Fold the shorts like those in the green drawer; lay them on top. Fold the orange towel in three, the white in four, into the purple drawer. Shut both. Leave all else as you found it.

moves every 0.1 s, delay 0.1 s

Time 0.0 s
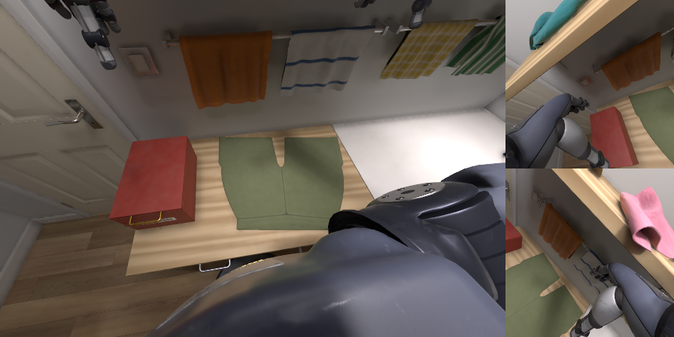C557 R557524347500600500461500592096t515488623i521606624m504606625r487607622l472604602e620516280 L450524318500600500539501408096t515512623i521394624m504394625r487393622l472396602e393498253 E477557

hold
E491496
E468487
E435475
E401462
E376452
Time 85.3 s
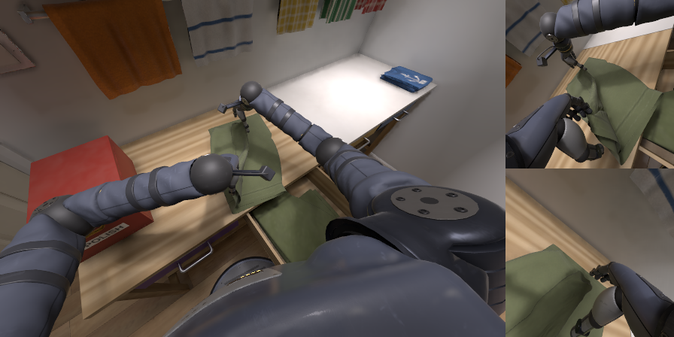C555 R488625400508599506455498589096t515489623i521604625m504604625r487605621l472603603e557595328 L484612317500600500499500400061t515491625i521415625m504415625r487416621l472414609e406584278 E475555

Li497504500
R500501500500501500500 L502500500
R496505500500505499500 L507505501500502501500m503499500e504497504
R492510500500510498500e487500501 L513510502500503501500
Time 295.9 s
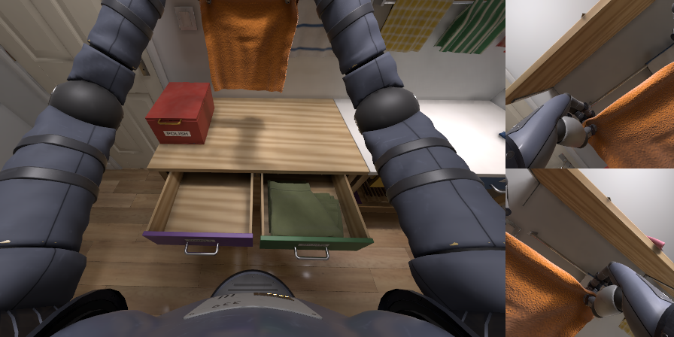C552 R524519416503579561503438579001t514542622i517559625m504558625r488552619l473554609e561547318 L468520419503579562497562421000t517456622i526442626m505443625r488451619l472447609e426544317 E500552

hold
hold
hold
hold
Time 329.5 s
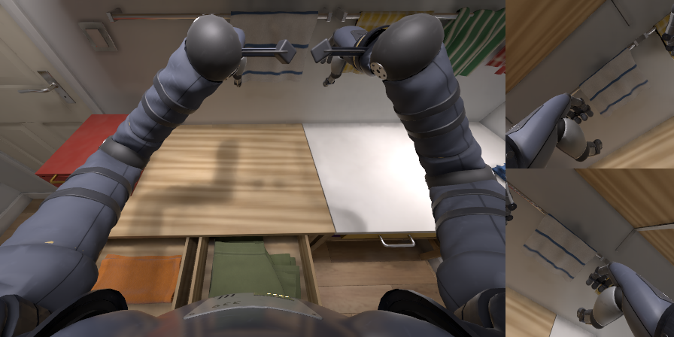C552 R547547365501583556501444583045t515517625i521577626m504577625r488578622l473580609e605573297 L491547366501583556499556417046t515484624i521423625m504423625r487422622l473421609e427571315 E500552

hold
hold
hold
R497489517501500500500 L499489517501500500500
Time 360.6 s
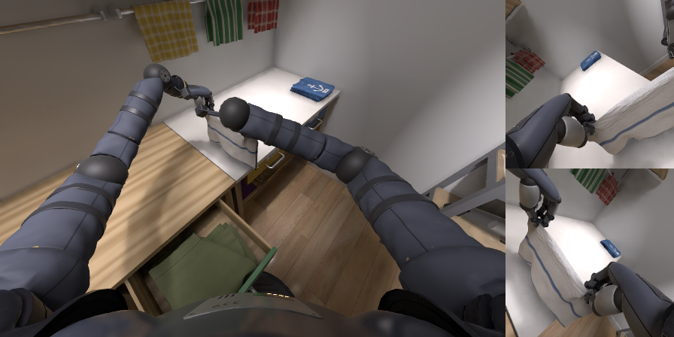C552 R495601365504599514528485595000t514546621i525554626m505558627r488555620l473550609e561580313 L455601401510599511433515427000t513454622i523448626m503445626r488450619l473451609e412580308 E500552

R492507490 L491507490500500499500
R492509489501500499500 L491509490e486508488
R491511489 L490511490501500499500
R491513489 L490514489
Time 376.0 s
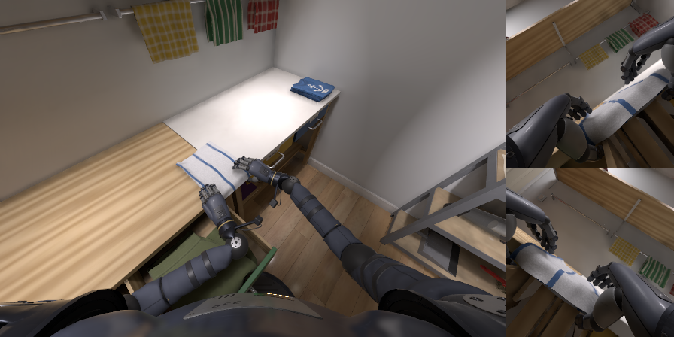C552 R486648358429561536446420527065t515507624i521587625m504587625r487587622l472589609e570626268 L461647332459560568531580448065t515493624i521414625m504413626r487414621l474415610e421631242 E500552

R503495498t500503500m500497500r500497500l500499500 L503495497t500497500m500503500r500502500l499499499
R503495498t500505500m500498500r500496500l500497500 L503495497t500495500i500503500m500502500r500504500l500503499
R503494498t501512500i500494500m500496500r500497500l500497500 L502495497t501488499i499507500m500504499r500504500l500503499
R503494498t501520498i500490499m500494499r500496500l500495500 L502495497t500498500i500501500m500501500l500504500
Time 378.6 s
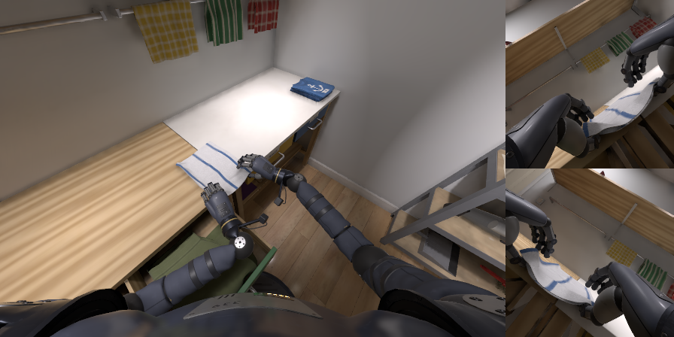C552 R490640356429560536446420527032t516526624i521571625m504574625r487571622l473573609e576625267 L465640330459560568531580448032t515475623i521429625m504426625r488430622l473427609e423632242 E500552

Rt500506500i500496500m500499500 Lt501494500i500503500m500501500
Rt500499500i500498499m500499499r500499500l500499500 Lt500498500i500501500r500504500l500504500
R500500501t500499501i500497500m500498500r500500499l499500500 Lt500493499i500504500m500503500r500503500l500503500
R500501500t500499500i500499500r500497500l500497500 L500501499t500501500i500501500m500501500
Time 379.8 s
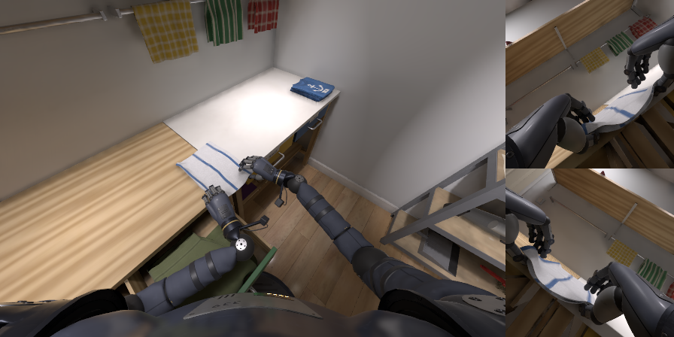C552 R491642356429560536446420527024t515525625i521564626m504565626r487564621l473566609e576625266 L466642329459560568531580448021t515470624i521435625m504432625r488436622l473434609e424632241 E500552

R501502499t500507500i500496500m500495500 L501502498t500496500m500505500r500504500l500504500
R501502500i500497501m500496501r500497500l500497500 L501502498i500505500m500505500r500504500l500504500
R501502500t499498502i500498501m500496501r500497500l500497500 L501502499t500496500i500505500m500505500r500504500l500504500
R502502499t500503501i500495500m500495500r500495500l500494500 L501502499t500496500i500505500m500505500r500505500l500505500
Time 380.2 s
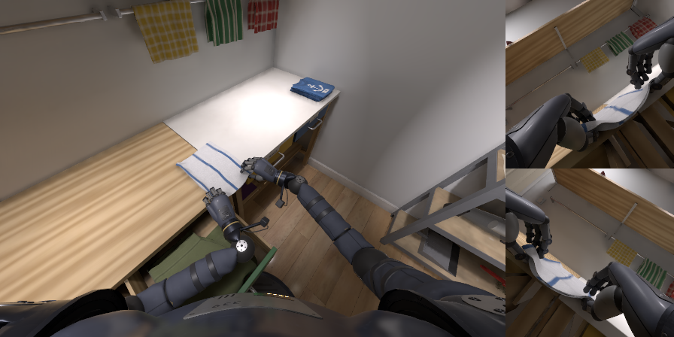C552 R491643355429561536446420527010t515534624i521558625m504560625r487559622l473561609e576625265 L466643328459560568531580448011t515465624i521441625m504438625r488441622l473439609e424632241 E500552

R502502499t500505500i500494500m500494500r500495500l500494500 L501502498t499496500i500505500m500505500r500505500l500505500
R501502499t500506500i500494500m500494500r500495500l500494500 Lt499496500i500505500m500505500r500505500l500505500
Rt500506499i500494499m500494499r500495500l500494500 L500501499t500496500i500505500m500505500r500505500l500505500
Rt500506499i500494498m500494499r500495500l500495500 L500501500t500495500i500506499m500506500r500505500l500505500
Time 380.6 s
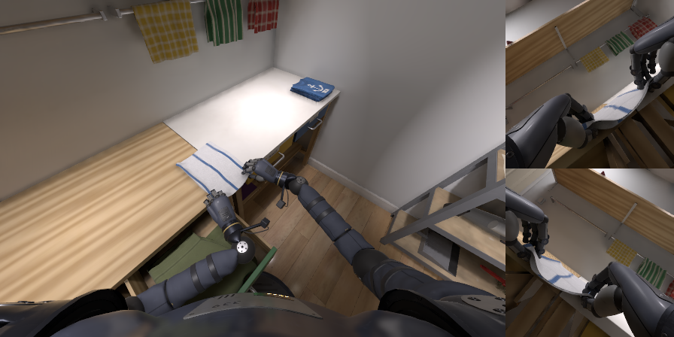C552 R492644355429560536446420527001t515537625i521553626m504554626r487553622l473554610e576626265 L467644328459560568531580449002t515462625i521446626m504444626r488447622l473445609e424632241 E500552

Rt500507499m500494499r500495500 Lt500493499i500507498m500506499r500505500l500505500
Rt500508498m500498499 Lt500493499i500504499m500507499
Rt502522491i498487495m501495496 Lt501488496i499508497m500504497
Rt504534483i497480491m501491494 Lt502474490i498516494m501508496
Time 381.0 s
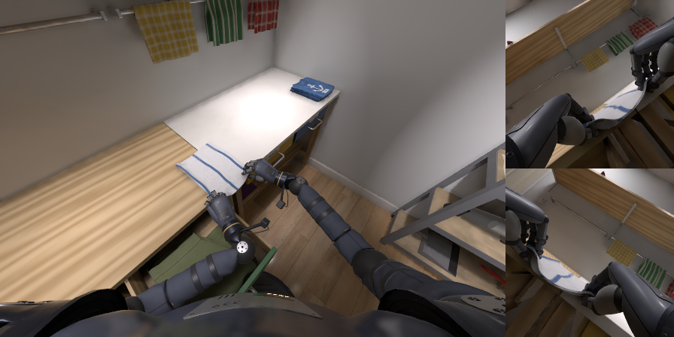C552 R492644355429560536446420527000t515538625i522552626m504551626r487548622l473549610e576626265 L467644328459560568531580449000t515462626i522447626m504447627r488452622l473450610e424632241 E500552

Rt505538479i497477489m501489494 Lt504462481i497523490m501512493
Lt505460478i497525488m501513493
Rt506536480 Li496524489
hold
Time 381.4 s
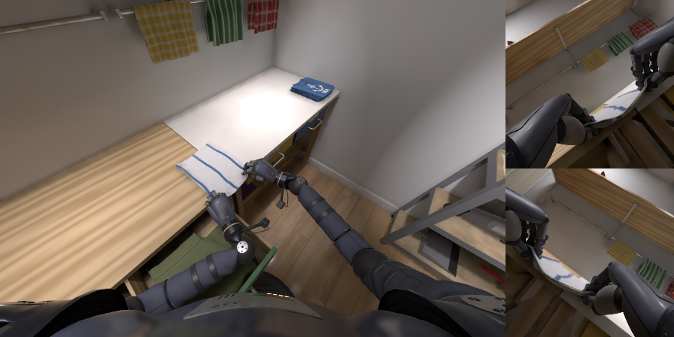C552 R492644355429560536446420527000t514541624i522552626m503552625r487547622l473549610e576626265 L467643328459560569531580449000t515461625i522448626m503447626r488453622l473451609e424632241 E500552

hold
hold
R500497500 L500499500
R500491500e500491500 L500492500e499491502
R500483501e499482500 L500484500e499482502
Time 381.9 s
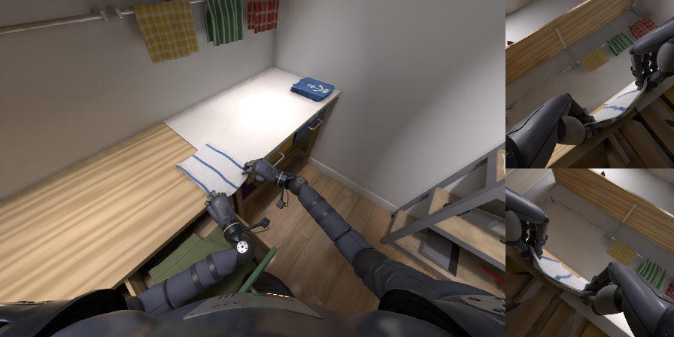C552 R492643355429561536446420527000t514541624i522552626m503552625r487547622l473549610e577626265 L467643328459560568531580448000t515461625i522448626m503447626r488453622l473451609e424632241 E500552

R500476500e500477501 L500476500e499477501
R500473500e502477501 L499474500e500478500
R500474500e502478501 L500474500e500479500
R500478500e500479500 L500478500e500479500
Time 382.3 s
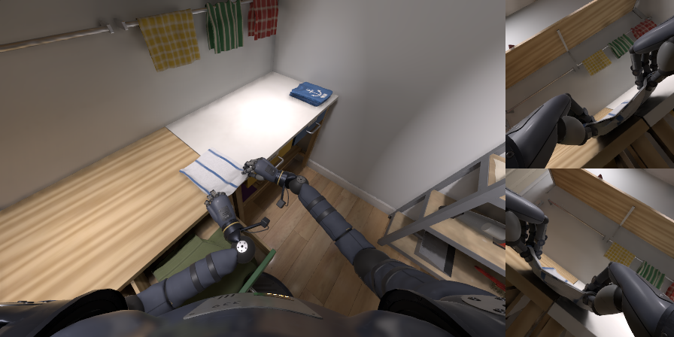C552 R492642355429560536446420527000t514541624i522552626m503552625r487547622l473549610e577627265 L467642328459560568531580448000t515461625i522448626m502447626r488453622l473451609e424633241 E500552

R500480500e499479500 L500480500e500479500
R500479500e500479500 L500479500e500479500
R500479500e500479500 L500479500e500479500
R500481500e499479500 L500481500e500479500
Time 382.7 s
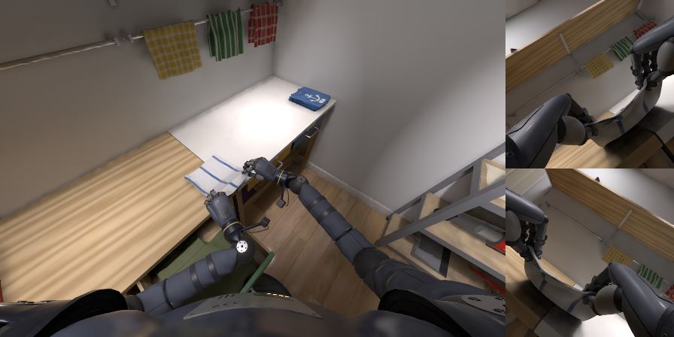C552 R492642355429561536446420527000t514541624i522552626m503552625r487547622l473549610e577626265 L467642328459560568531580448000t515461625i522448626m502447626r488453622l473451609e424633241 E500552

R500486500e496481499 L500486500e500479500
R500493500e496489499 L500493500e500488500
hold
hold
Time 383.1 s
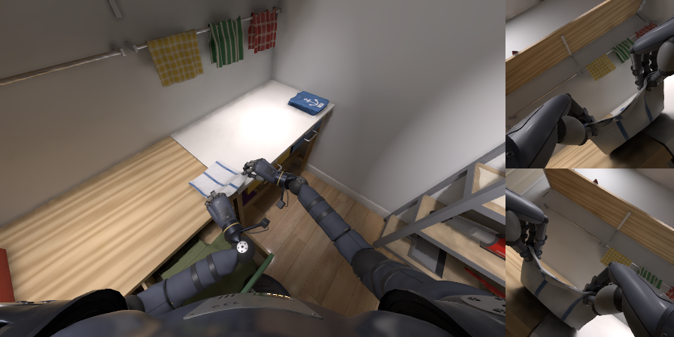C552 R492644355429560536446420527000t514541624i522552626m503552625r487547622l473549610e576626265 L467644328459560568531580448000t515461625i522448626m502447626r488453622l473451609e424632241 E500552

hold
hold
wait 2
Re505497503
Re514492509
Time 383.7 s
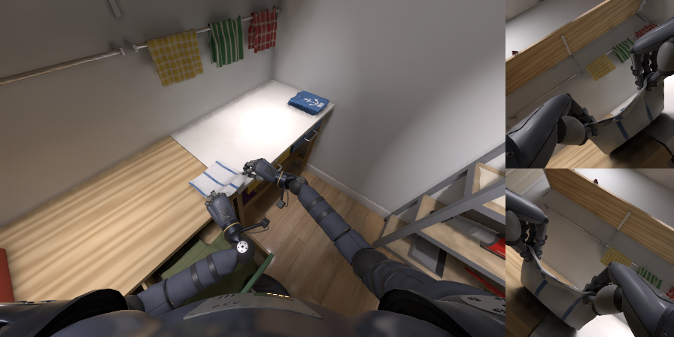C552 R492644355429560536446420527000t514541624i522552626m503552625r487547622l473549610e576626265 L467644328459560568531580448000t515461625i522448626m502447626r488453622l473451609e424632241 E500552

R500500500e519488513
Re519487514
Re516487514
Re514487513
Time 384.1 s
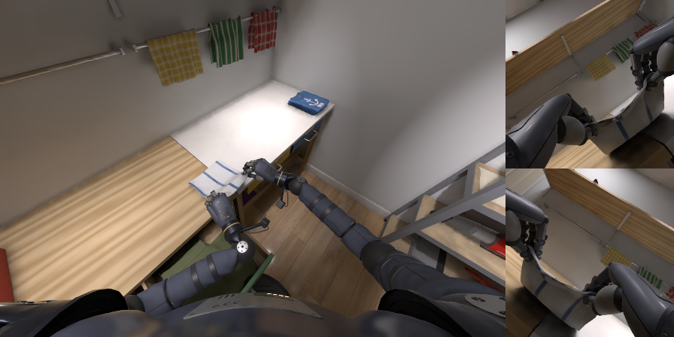C552 R492644355429560536446420527000t514541624i522552626m503551625r487547622l473549610e583621269 L467644328459560568531580448000t515461625i522448626m502447626r488453622l473451609e424632241 E500552

Re512487513
Re511487513
Re510487513
Re509487512
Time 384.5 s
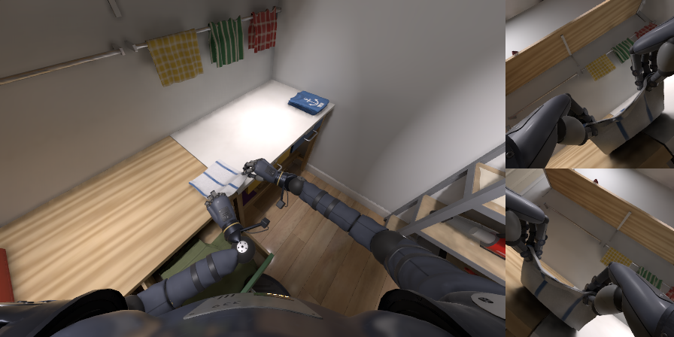C552 R492644355429560536446420527000t514541624i522552626m503552625r487547622l473549610e588616275 L467644328459560568531580448000t515461625i522448626m502447626r488453622l473451609e424632241 E500552

Re508487512
R499497500e506487512 L499498500
R494489504499499499500 L495490504499500499500
R490481508498499497500 L490481508497500498500
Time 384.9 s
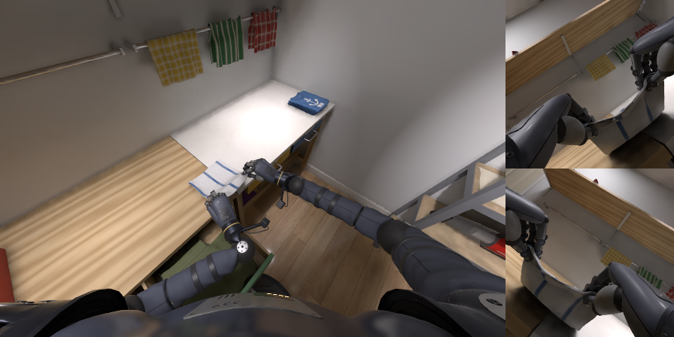C552 R492644355429560536446420527000t514541624i522552626m503551625r487547622l473549610e592611280 L467644328459560568531580448000t515461625i522448626m502447626r488453622l473451609e424632241 E500552

R487477510498500496500 L487477510496500498500
R487477510498500496500 L487477511497500498500
R487476509498500497500 L488477510497500498500
R488476509498500497500 L489477510497500498500
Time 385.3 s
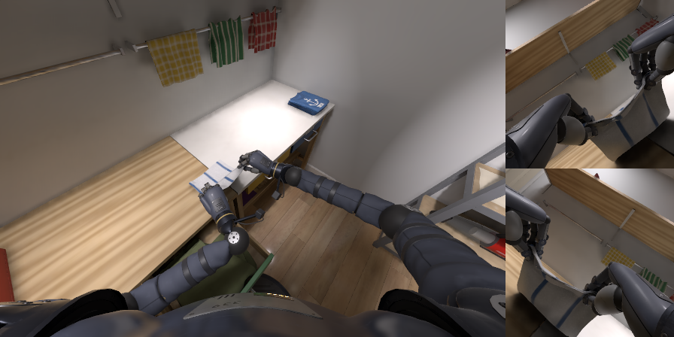C552 R487635359432565534442424529000t514541624i522552626m503552625r487547622l473549610e592603288 L462635332460565565533576445000t515460625i522448626m502447626r488453622l473451609e421631243 E500552

R488476508498500497500 L489477510497500498500
R488476508498501496500 L488476509497501498500e493497512
R489475506498502496500 L488475508497502498500
R490474505498503497500 L488474508496502498500
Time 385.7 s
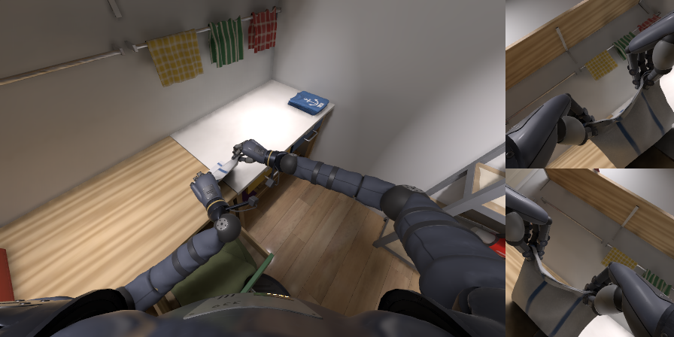C552 R483627362435568532439427531000t514541624i522552626m503552625r487547622l473549610e591594296 L458627336462568562535573441000t515460625i522448626m502447626r488453622l473451609e418630247 E500552

R490473504498503497500 L488474508496503498500
R490473503498503496500t506535481 L488474507497503498500
R491473503499503496500 L488473507497503498500t505461479e491494514
R491473503498503497500 L488473506497504498500e491493516
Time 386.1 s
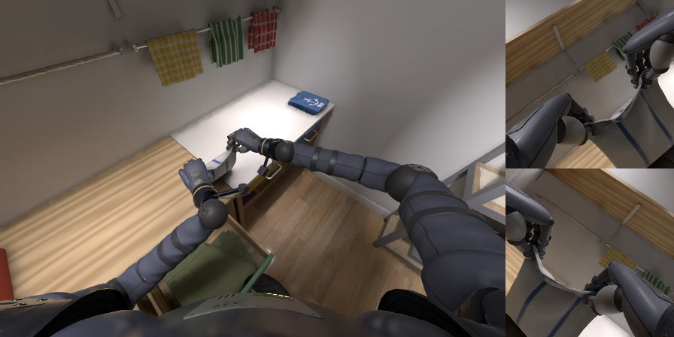C552 R478614365441573533436432537000t514541624i522552626m503552625r487547622l473549610e591582303 L452614339467573560535568436000t515460625i522448626m502447626r488453622l473451609e415628251 E500552

R491475502498504497500 L488475506497504499500
R492478500498505497500 L488478506497505499500
R494483497499507497500 L489483504497506499500
R495487495499508498500 L489487502498507499500
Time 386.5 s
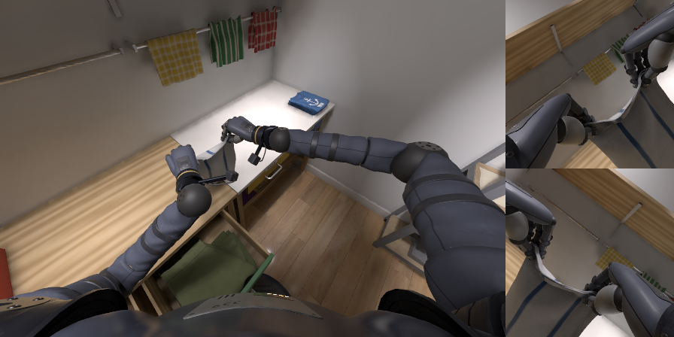C552 R475604366446577534436436542000t514541624i522552626m503552625r487547622l473549610e589570308 L447604342473577558532564430000t515460625i522448626m502447626r488453622l473451609e412626257 E500552

R495490492499508499500 L489490502499508499500
R496491491500509499500 L490492501499509499500
R496493490500509499500 L490494501499510500500
R497494491499509499500 L490494501499510500500
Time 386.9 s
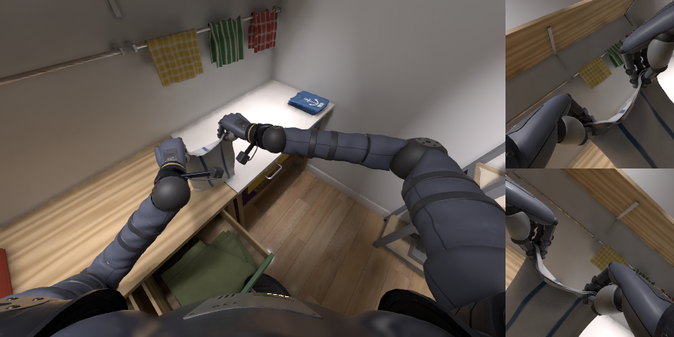C552 R473600363453579540440438551000t514541624i522552626m503551625r487547622l473549610e587570309 L443600343481579558524562425000t515460625i522448626m502447626r488453622l473451609e403622257 E500552

R497495491499510499500 L490494501499509499500e471483492
R497495490499510500500 L491495501499509499500
R498496489500510500500 L493496501500510500500
R499497490500510499500e490503503 L495497501500510500500
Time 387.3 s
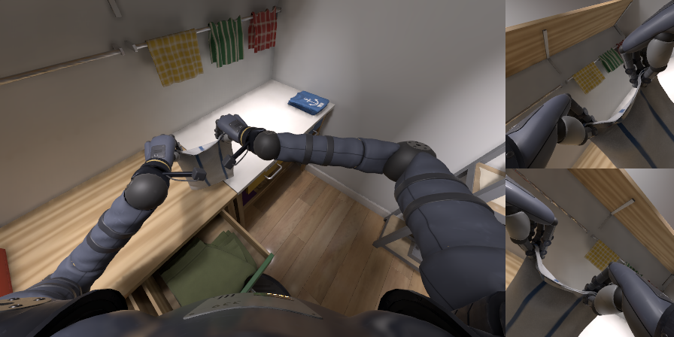C552 R472597359459580545447440560000t514541624i522552626m503551625r487547622l473549610e584573310 L439597344489580559514560421000t515460625i522448626m502447626r488453622l473451609e392615253 E500552

R499498489500510499500 L497498501500510500500
R500500488500510500500 L497499501500510500500
R500501488499510500500 L497500501499510500500
R500500488499510500500 L497500501499510499500
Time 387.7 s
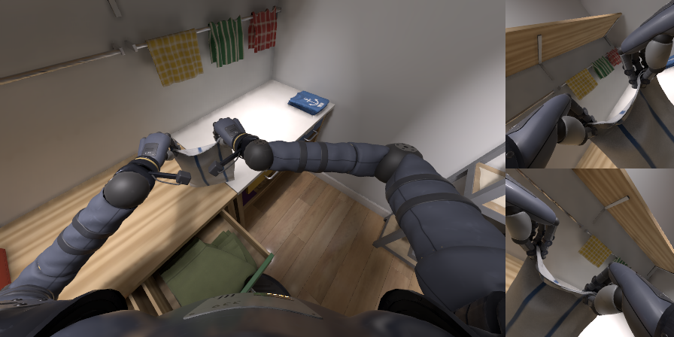C552 R472597355467580550456440567000t514542624i522552626m503551625r487547622l473549610e580576310 L438597344498580560502560420000t515460625i522448626m502447626r488453622l473451609e382607249 E500552

R500499489500510500500 L497500501500510499500
R500500488500510500500 L497500501500510500500
R500500488500510499500 L497500501500510500500
R500500489499510499500e482502503 L497499502500510500500
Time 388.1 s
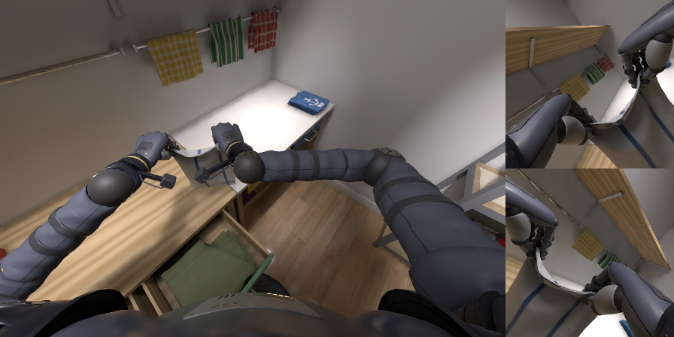C552 R472596351473580554466440572000t514542624i522552626m503551625r487547622l473549610e574579311 L437597345506580559492559420000t515460625i522448626m502448626r488453622l473451609e375599244 E500552

R500500489499510500500 L497499501500510500500
R499500490500510500500 L497500501500509500500
R500500493 L498500501500506500500
R500500498
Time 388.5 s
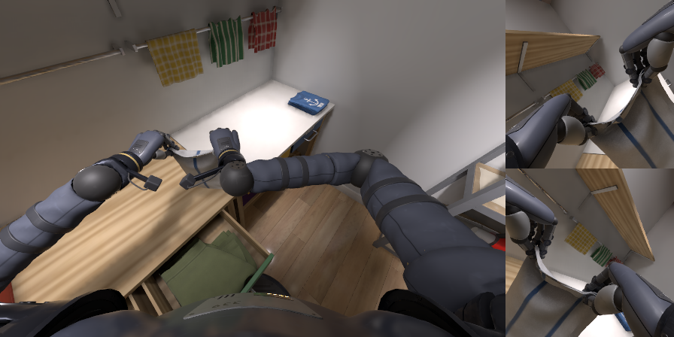C552 R472597345483581556478441578000t514542624i522552626m503551625r487547622l473549610e566581312 L436597345516581557478559422000t515460625i522448626m503448626r488453622l473451609e368589242 E500552

hold
hold
hold
hold
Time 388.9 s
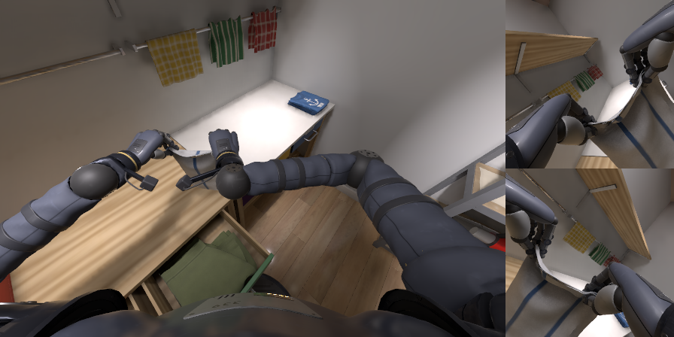C552 R472597345484581557479441578000t514542624i522552626m503551625r487547622l473549610e565582312 L436597345517581557477559423000t515460625i522448626m503448626r488453622l473451609e367587241 E500552

hold
hold
hold
B493500500
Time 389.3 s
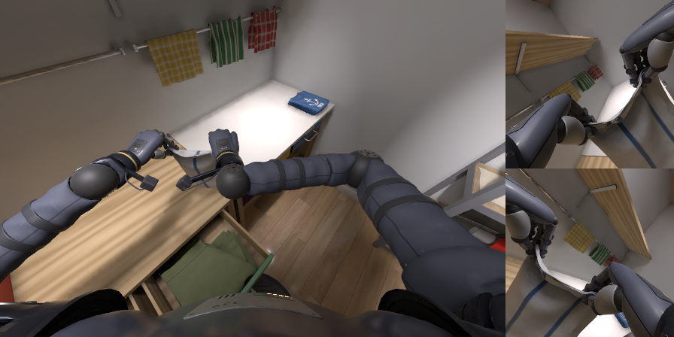C552 R472597345484581557479441578000t514542624i522552626m503551625r487547622l473549610e565582312 L436597345517581557477559423000t515460625i522448626m503448626r488453622l473451609e368587242 E500552

B482500500
B468500500
B457500500
B447500500
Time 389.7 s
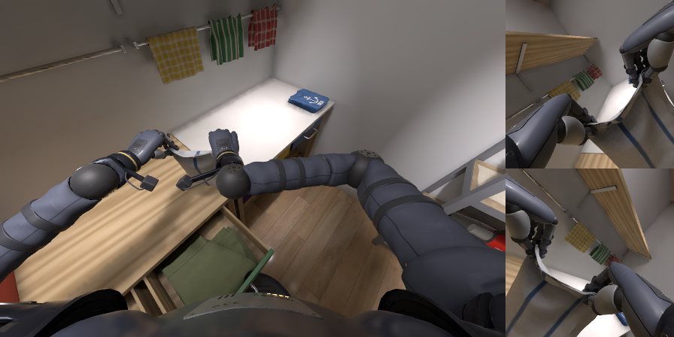C552 R472597345484581556479441578000t514542624i522552626m503551625r487547622l473549610e565581310 L436597345517581556477559422000t515460625i522448626m503448626r488453622l473451609e368587240 E500552

L501498496 B441500500
B437500500
B436500500
B438500500
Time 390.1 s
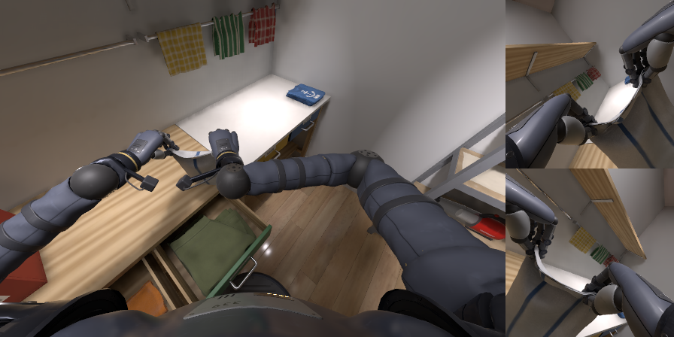C552 R472597345484581557479441578000t514542624i522552626m503551625r487547622l473549610e565582312 L436597345517581557477559423000t515460625i522448626m503448626r488453622l473451609e367587241 E500552

B442500500
B450500500
B460500500
B472500500
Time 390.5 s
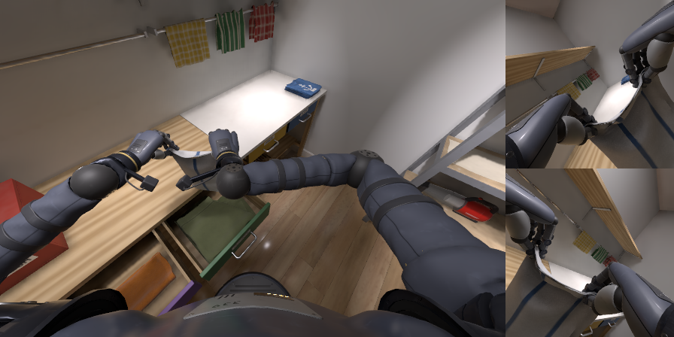C552 R472596345484580557479441578000t514542624i522552626m503551625r487547622l473549610e565582313 L436596346517580557477559423000t515460625i522448626m503448626r488453622l473451609e368587243 E500552

B484500500
B495500502
B500500510
B501500521
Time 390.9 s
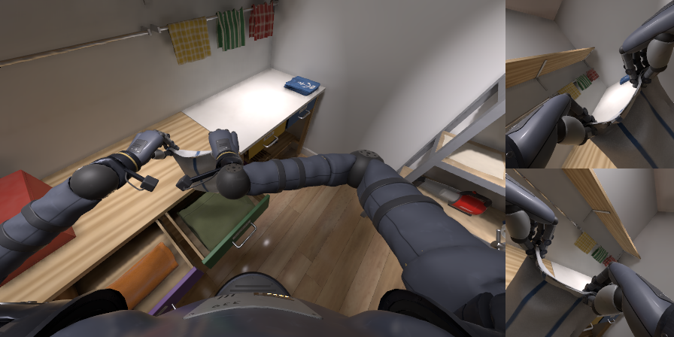C552 R472596345484580557479441578000t514542624i522552626m503551625r487547622l473549610e565582313 L436596346517580557477559423000t515460625i522448626m503448626r488453622l473451609e368587242 E500552

L499500500 B500500533
R498499497 L498499497 B499500544
B499500553
B499500561
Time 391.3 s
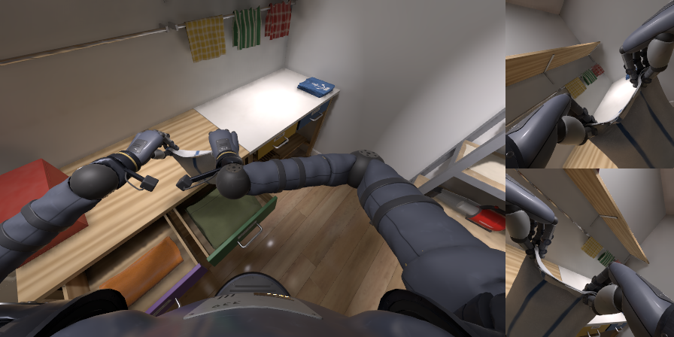C552 R472597345484581557479441578000t514542624i522552626m503551625r487547622l473549610e565582311 L436597345517581557477559423000t515460625i522448626m503448626r488453622l473451609e367587241 E500552

B499500568
R500500500 L499500500 B499500573
R499499499 B499500577
B499500580
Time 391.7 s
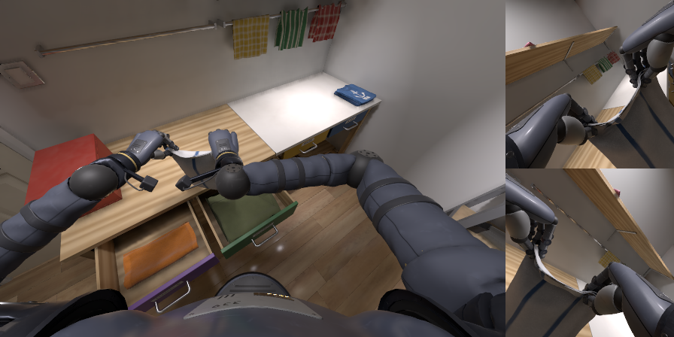C552 R472597345484581557479441578000t514542624i522552626m503551625r487547622l473549610e565582311 L436597345517581557477559423000t515460625i522448626m503448626r488453622l473451609e367587241 E500552

B498500581
B498500579
B499500577
B499500573
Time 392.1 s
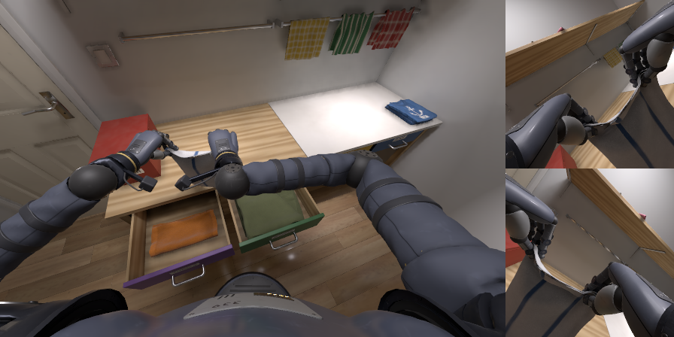C552 R472597345484581557479441578000t514542624i522552626m503551625r487547622l473549610e565582312 L436597345517581557477559423000t515460625i522448626m503448626r488453622l473451609e367586241 E500552

B499500567
B499500560
L501499500 B499500552
R502500500 B499500542
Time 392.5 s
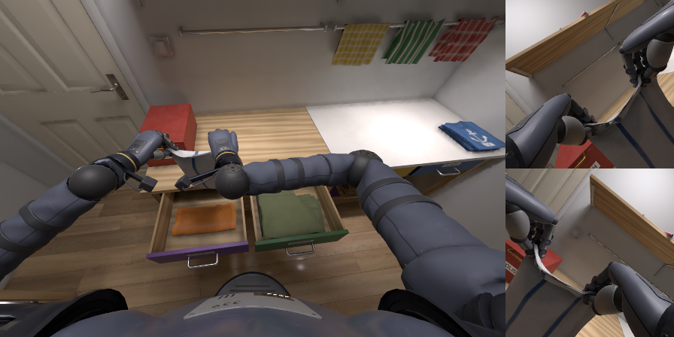C552 R472597345484581557479441578000t514542624i522551626m503551625r487547622l473549610e565582312 L436597345517581557477559423000t515460625i522448626m503448626r488453622l473451609e367586241 E500552

L502500500 B499500531
L502500501 B500500521
B500500510
R502500501 L501500501
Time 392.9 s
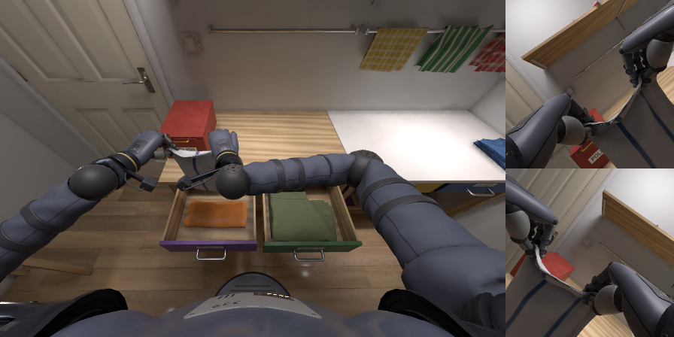C552 R472597345484581557479441578000t513542624i522551626m503552625r487547622l473549610e565582312 L436597345517581557477559423000t515460625i522448626m503448626r488453622l473451609e368587241 E500552

hold
hold
hold
hold
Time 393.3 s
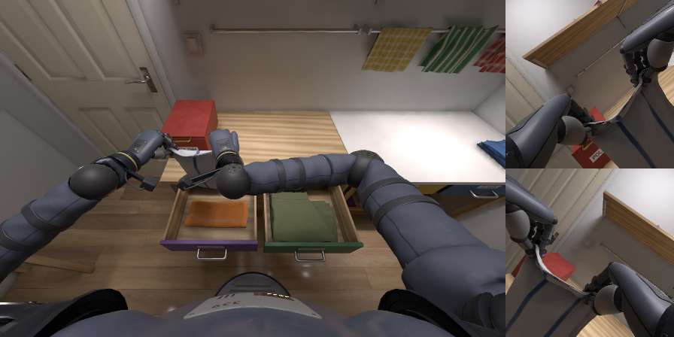C552 R472597345484581557479441578000t513542624i522551626m503552625r487547622l473549610e565582312 L436597345517581557477559423000t515460625i522448626m503448626r488453622l473451609e367587241 E500552

hold
hold
hold
hold
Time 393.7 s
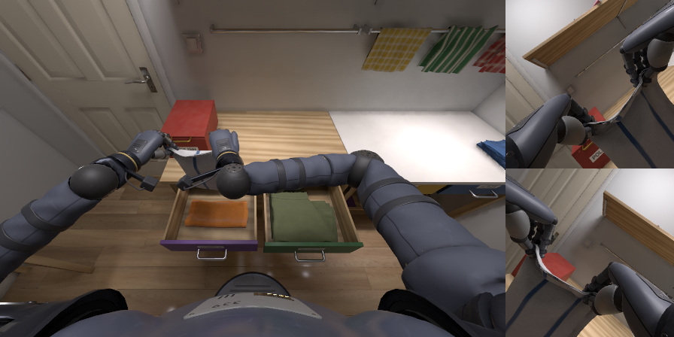C552 R472597345484581557479441578000t513542624i522551626m503552625r487547622l473549610e565582312 L436597345517581557477559423000t515460625i522448626m503448626r488453622l473451609e368587241 E500552

hold
hold
hold
hold
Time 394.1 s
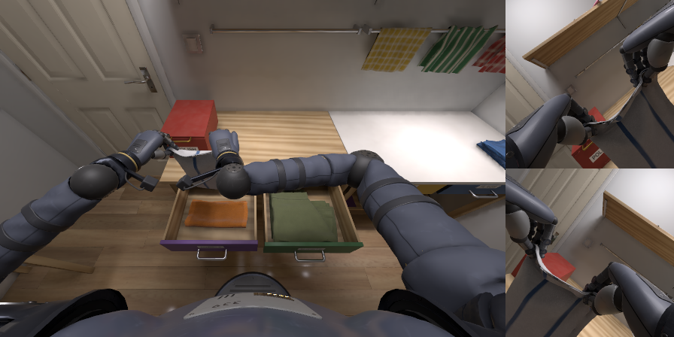C552 R472597345484581557479441578000t513542624i522551626m503552625r487547622l473549610e565582312 L436597345517581557477559423000t515460625i522448626m503448626r488453622l473451609e368587241 E500552

hold
R501508495501500500500 L500508495501500500500
R501517491502500500500 L500517491502500499500
R501521489503500501500 L500521489503500499500
